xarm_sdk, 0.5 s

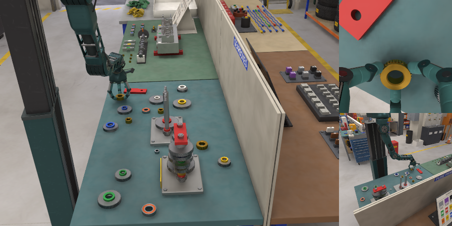R 184 423 27, 0 0 -100, -2 -100 0, 43, tips 0 -29 152, 26 15 152, -26 15 152. Base. Camera 201 -1336 914, 12 86 -50, 99 -16 -4
arm.set_servo_cartesian([183.7, 423.0, 27.3, -179.9, 0.1, -0.9])
arm.set_gripper_position(247)
arm.move_thumb(0.0, -29.5, 152.1)
arm.move_index(26.1, 15.1, 152.1)
arm.move_middle(-25.7, 14.8, 152.0)
base.move(0.0, 0.0, 0.0)

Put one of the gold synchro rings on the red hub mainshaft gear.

arm.set_servo_cartesian([233.3, 354.5, 88.7, -180.0, 0.0, -8.2])
arm.set_gripper_position(163)
arm.move_thumb(0.0, -22.7, 150.1)
arm.move_index(16.4, 9.2, 148.4)
arm.move_middle(-16.1, 9.1, 148.4)
base.move(0.1, 0.0, 0.0)
